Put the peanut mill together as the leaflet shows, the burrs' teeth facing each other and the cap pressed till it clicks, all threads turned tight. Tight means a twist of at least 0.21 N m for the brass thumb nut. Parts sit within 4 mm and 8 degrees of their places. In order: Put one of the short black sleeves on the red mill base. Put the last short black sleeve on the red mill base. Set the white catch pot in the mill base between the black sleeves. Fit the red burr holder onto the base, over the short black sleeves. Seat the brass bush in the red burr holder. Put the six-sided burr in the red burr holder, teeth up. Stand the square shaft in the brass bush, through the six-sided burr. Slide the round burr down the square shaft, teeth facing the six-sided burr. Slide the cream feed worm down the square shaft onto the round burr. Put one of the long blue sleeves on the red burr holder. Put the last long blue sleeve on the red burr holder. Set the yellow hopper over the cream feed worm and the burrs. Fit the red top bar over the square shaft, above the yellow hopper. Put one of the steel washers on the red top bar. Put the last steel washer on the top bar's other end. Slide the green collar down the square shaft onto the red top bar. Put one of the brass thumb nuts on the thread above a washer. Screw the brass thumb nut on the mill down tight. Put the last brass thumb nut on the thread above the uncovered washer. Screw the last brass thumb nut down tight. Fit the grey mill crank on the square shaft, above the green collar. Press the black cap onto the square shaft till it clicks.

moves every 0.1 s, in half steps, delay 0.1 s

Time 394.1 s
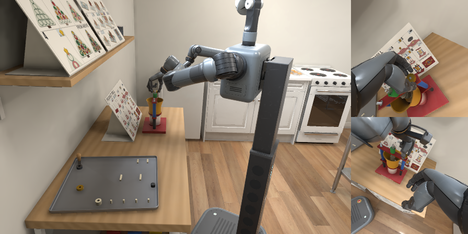C523 R521617679522594473402522497040t517518624i526575625m506575624r485575621e623577687 L472628654499600500600501498029t516476624i526430625m506431625r487460566e501586561

L499500498
hold
hold
hold
L497502499
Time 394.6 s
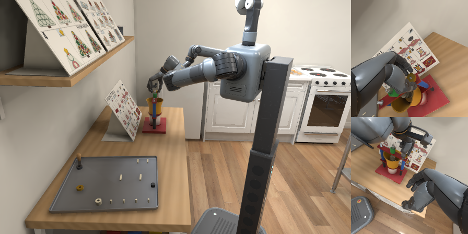C523 R521617678522594473402522497040t517518624i526575625m506575624r485575621e623577687 L472628653499600499600501499029t517477624i526430625m506431625r487460566e501585562

Lt500498500
L499500498
hold
Li500505500m500504500
L500500500502502499500t500499500i499506500m500505500
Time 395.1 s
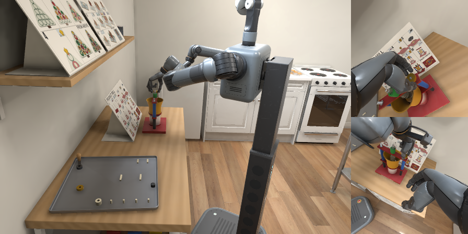C523 R521617678522594473402522497040t517518624i526575625m506575624r485575621e623577687 L472628653499600499600501499029t517477624i526430625m506431625r487460566e501585562

L500500500502506499500i499507500m500506500
L500500500502512499500i499507500m500506500
L500500500500520500500i500502500m500506500
L502500499500532500500t500493499i500504499m500502499e479496473
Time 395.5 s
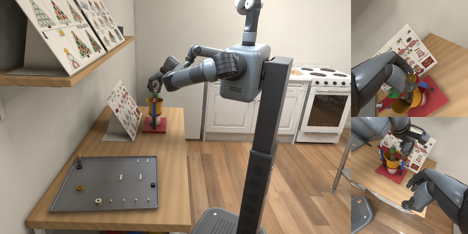C523 R521617678522594473402522497040t517518624i526575625m506575624r485575621e623577687 L472628654500600500600500492024t517477624i525437626m506437625r487460566e500586560

L503502501500546500500t500486496i500506497m500503497r500500498
L503500501500570500500t501481495i499509497m500505497r500500497
L502500499501592497500t501485496i499508497
L502500499501600497500r500500497e466484434
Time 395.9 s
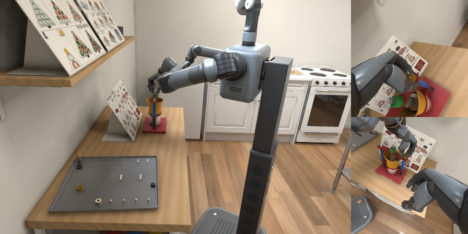C523 R521617678522594473402522497040t517518624i526575625m506575624r485575621e622577687 L472628654500600499587500450021t517475623i525436625m506437624r487460564e495585551

L502500499502602499500t501484496i499510497m500507497r500500497
L502500499502598499500t502482496i499511497m500508497
L502500499502594499500t502482495r500500497
L502500499502592499500i499512496
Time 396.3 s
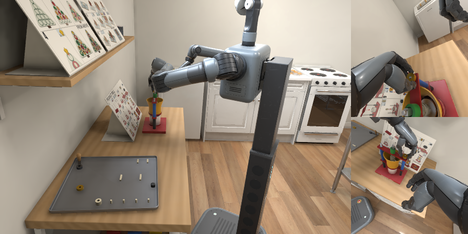C523 R520617678522594473402522497040t517518624i526575625m506575624r485575621e622578687 L472629653500600500528500404021t517474623i525436625m506437624r487460561e489581540

L501500497499590498500r500499497
L501500497499588498500
L500498500499590498500
L502498499499586498500r500499499
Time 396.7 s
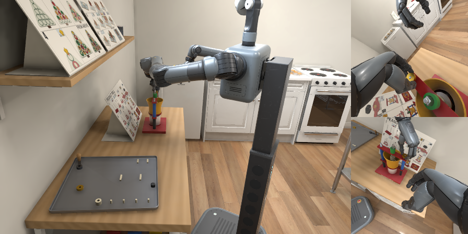C523 R521617678522594473402522497040t517518624i526575625m506575624r485575621e623578687 L472629653500600500461500408021t517474623i525436625m506437624r487459558e489576546

L502498499502570499500
L503498498500552500500
L503498498500528500500
Lt500485496i499510497m500506497r500499499
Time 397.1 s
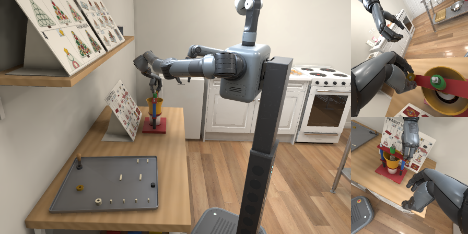C523 R520617679522594473402522497040t517518624i526575625m506575624r485575621e622578687 L473628653501600501423501436021t517474623i525436625m506438624r487458557e498570566

Lt500487497i499509498m500505498
hold
L502498499498498501500t501491499i500506499m500503499
L502498499498490501500t501498500i500501500m500501500
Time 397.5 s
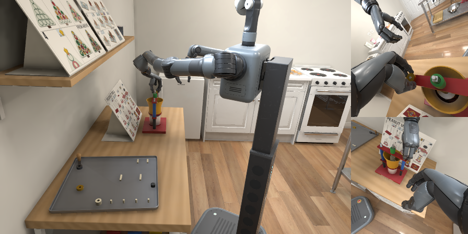C523 R520617678522594473402522497040t517518624i526575625m506575624r485575621e622578687 L473628653501600501423501436021t516475623i525436625m506437624r486457556e499570567

L499500498500476500500t501500500i500499500m500499500
L499500498500456500500t501501500i500498500
L499500498500438500500t501501499i500497499m500498499e460520416
L499500498500424500500t500502499i500497499m500498499
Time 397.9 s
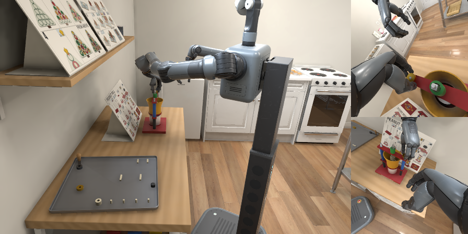C523 R521617678522594473402522497040t517518624i526575625m506575624r485575621e623577687 L473628653500600500446500416026t517477624i525434625m506435625r486457556e492574553

L499502498500414500500
L500500500502412499500t500499500i500499500m500499500e484518439
L501500502502412499500t500499500
L501500502503410501500r500501501
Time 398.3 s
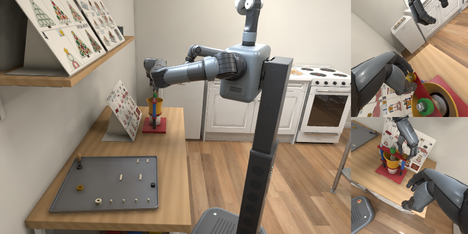C523 R521617678522594473402522497040t517518624i526575625m506575624r485575621e622578687 L473628653501600499501499400028t517478623i525432625m506433624r486457556e488576542

L499500503501406502500i500499500m500498500r500501502
L499500503500402500500
L498500501499400503500i500499500r500501502
L498500501499400503500t500499500r500501505
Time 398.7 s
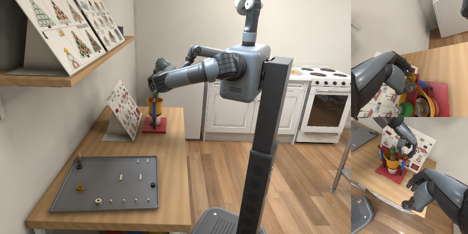C523 R520617678522594473402522497040t517518624i526575625m506575624r485575621e622578687 L473628653501600500567499426029t517477623i526431625m506431624r487458558e490582542

L498500501498402501500r500501505e536508574
L498500501498412501500r500501506
L497500499497428502500r500501504
L499500498497456502500r500500503
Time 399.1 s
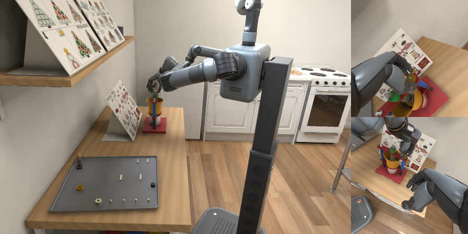C523 R521617678522594473402522497040t517518624i526575625m506575624r485575621e622577687 L472628654501600501599500485029t517476623i526431625m506431624r487460564e497585556

L499498498498482501500
hold
L499500498
Lt500501500i500501500r500500501
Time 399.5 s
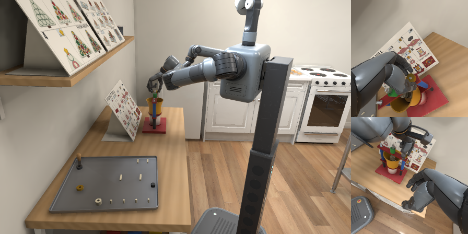C523 R521617678522594473402522497040t517518624i526575625m506575624r485575621e623577687 L472628654500600500600500499029t517477623i526431625m506431624r487460566e500585562

L500500500500504500500i500505500m500504500
L502500499498506501500
L501500497498510501500i499505500m500504500
L499500498500516500500i499505500m500504500
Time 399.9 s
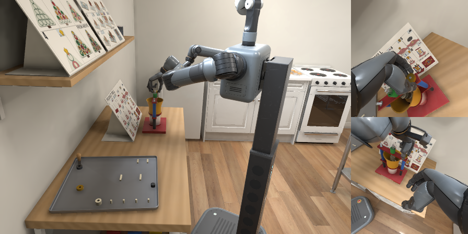C523 R521617678522594473402522497040t517518624i526575625m506575624r485575621e623577687 L472628654499600499600501496026t517477623i525435625m506434624r487460567e500585561

L500500500500526500500i500500499m500504500
L502500499500538500500m500504500e476494465
L502500499501562497500m500505500
L503500501501586497500t500495499i500505499m500501499r500500499
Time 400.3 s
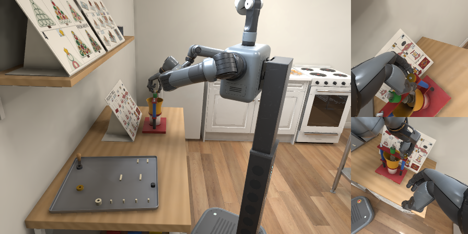C523 R520617678522594473402522497040t517518624i526575625m506575624r485575621e622577687 L472628653499600499596500471025t517478623i525435624m506438625r487460567e497584556

L504500500502598499500t501488498i499509499m500504498r500500497
L504500500502602499500t501482496i499512498m500506497e472480442
L504500500500598500500i499512497m500507497r500500497
L504500500500594500500r500500497
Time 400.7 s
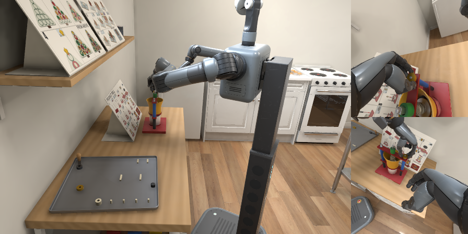C523 R520617678522594473402522497040t517518624i526575625m506575624r485575621e622577687 L472629653499600499543500410020t517474623i525435625m506439624r487460564e489580541

L503500498499592498500i499512496r500500497
L502500496499588498500m500507497r500500497
L502500496499584498500r500500497
L502500496499588498500
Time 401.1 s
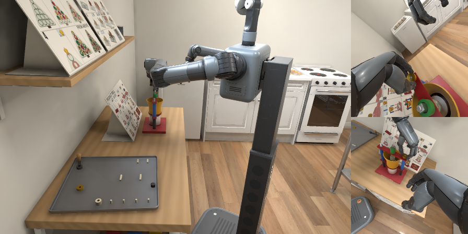C523 R521617679522594473402522497040t517518624i526575625m506575624r485575621e623577687 L472629654499600500477500403020t516474623i525436625m506439624r487459560e488575544

L502500496499590498500t503485497r500499497
L502500496499580498500
L501500494499564498500
L503500493499540498500t503485496r500499499
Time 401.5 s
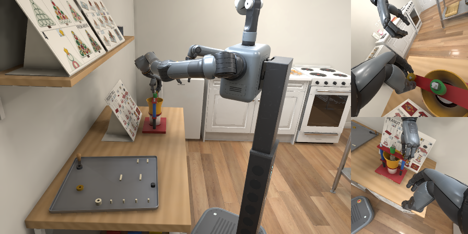C523 R521617679522594473402522497040t517518624i526575625m506575624r485575621e623577687 L472629654500600500430501428020t516474623i525436625m506439624r487459558e494572559

L504500495
hold
hold
L502498496500500500500
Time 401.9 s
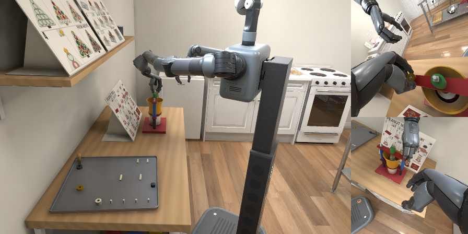C523 R520617679522594473402522497040t517518624i526575625m506575624r485575621e623577687 L473628654501600500422501437020t516474623i525436625m506439624r487458557e499569568

hold
hold
hold
hold
L500498496498490501500t502492499i500506499m500503499
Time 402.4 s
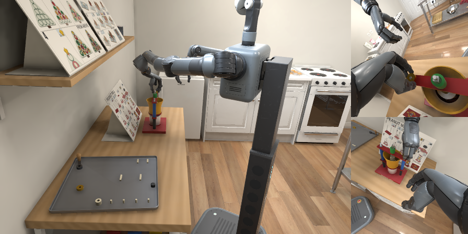C523 R520617679522594473402522497040t517518624i526575625m506575624r485575621e622577687 L473628654501600500422501437020t516475623i525436625m506439624r487458557e500569568

L500500496499478503500t500501500i500501500m500501500
L500500496499458503500i500499500m500499500
L500500496500440500500t500501500i500498500m500498500
L498500497500426500500t501502500i500498500m500498500
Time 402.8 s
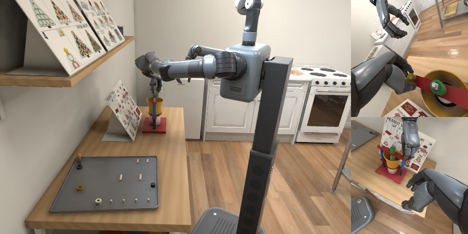C523 R521617678522594473402522497040t517518624i526575625m506575624r485575621e623577687 L473628653500600499438499421024t515476623i525435625m506437625r487458557e494572559

L498502497500414500500i500497500m500498499
L502502499503410501500
L503500501503412501500t500499500
L503500501503410501500i500500499m500501499
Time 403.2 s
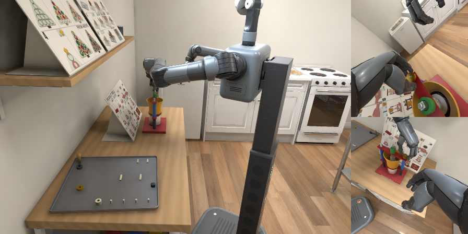C523 R521617678522594473402522497040t517518624i526575625m506575624r485575621e623577687 L472629653500600498497498400029t516478623i525431625m506434624r487458557e488576543

L503500501503406501500
L503500501503404501500i500499500m500498501r500501502
L502500503501400502500m500498501
L502498503501400502500
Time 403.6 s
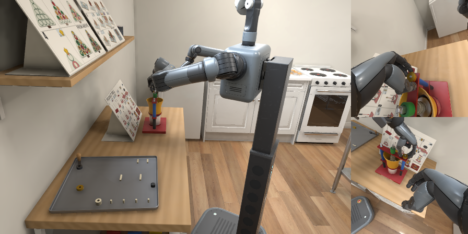C523 R520617678522594473402522497040t517518624i526575625m506575624r485575621e622577687 L472629653501600499563498423028t516477623i526431625m506434624r487458558e489580542

L501498502502400503500m500498500r500501503
L501498502502408503500r500501504
L503498501499426503500t501499500
L503498501499452503500
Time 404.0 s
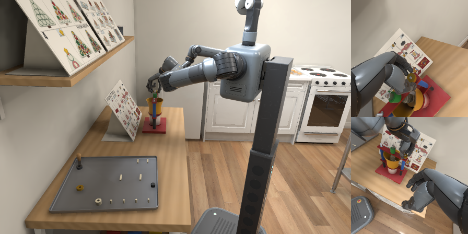C523 R521617678522594473402522497040t517518624i526575625m506575624r485575621e622577687 L472629653500600499598499483030t516477623i526431625m506431624r487460562e497585555

L501498502501478502500
Lr500500502
Lr500500503
hold
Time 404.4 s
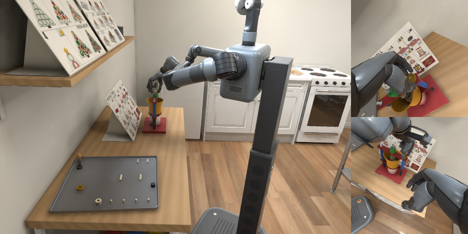C523 R521617678522594473402522497040t517518624i526575625m506575624r485575621e623577687 L472628653500600499600500498029t517477624i526431625m506431624r487460564e500585561

Lt500495500i499505500m500505500r500500503
L500500500500502500500
L500500500500508500500t500499500i499506500r500500501e490494492
L500500500501514502500t500501500i500501500m500505500
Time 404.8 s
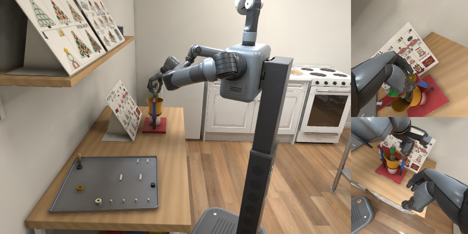C523 R521617678522594473402522497040t517518624i526575625m506575624r485575621e623577687 L472628653500600499600500496024t516475624i525434625m506435624r487460567e500585561

L500498500500524500500t501495499i500503499m500501499
L500500500500536500500t501487497i500506498m500503498r500500498
L503500501502556499500t501481495i499508497m500505497r500500497
L503500501502580499500t501484496i499507498m500505498
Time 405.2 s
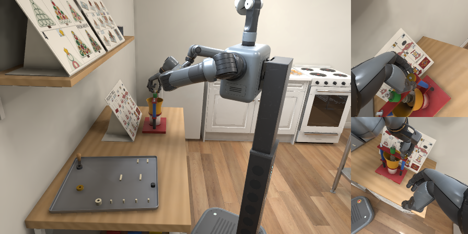C523 R520617678522594473402522497040t517518624i526575625m506575624r485575621e622577687 L472629654499600499596501473022t517474623i525435625m506436624r487460566e497584556

L500500500500596500500t501484496i499508498m500506498r500500497e464484430
L502500499500602500500t502483496i499509498m500507498r500500497
L502500499499600498500t502482495
L502500499501596497500i499510497m500508497r500500497
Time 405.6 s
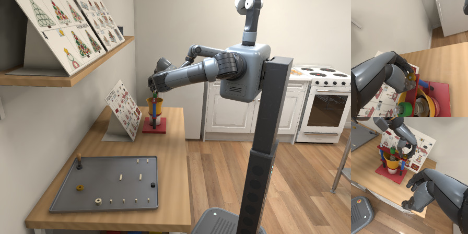C523 R520617678522594473402522497040t517518624i526575625m506575624r485575621e622577687 L473629653499600499555500416021t517472623i525435625m506436624r487460562e490582543

L502500499502592499500
L502500499500588500500
L500500500499586498500r500499497
L500500500499588498500
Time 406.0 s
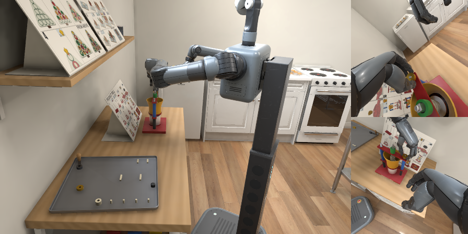C523 R521617678522594473402522497040t517518624i526575625m506575624r485575621e623577687 L473629653499600500489500401020t517472623i525435625m506436624r487460560e487576541

L500498500499590498500
L502498499499582498500
L502498499499568498500t501483495r500499499
L503498498500546500500
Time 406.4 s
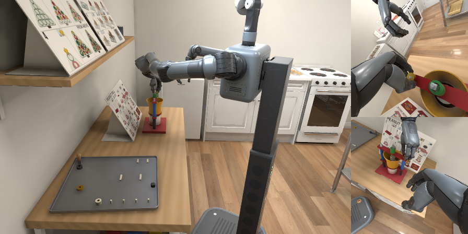C523 R520617678522594473402522497040t517518624i526575625m506575624r485575621e623577687 L472629653500600501432500426020t517472623i525435625m506436624r487459557e493573557

hold
L503498498497504499500
hold
hold
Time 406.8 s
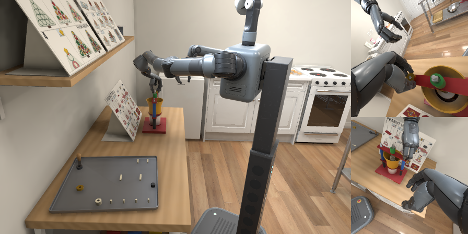C523 R520617678522594473402522497040t517518624i526575625m506575624r485575621e622577687 L472629653501600501423501437020t516473623i525435625m506436624r486458556e499570567

Lt501484495i499509497r500499500
L502498499500490500500t501492498i500504499m500504499
L502498499500478500500t501500500i500499500m500499500r500501500
L502498499500460500500t500501500r500501500
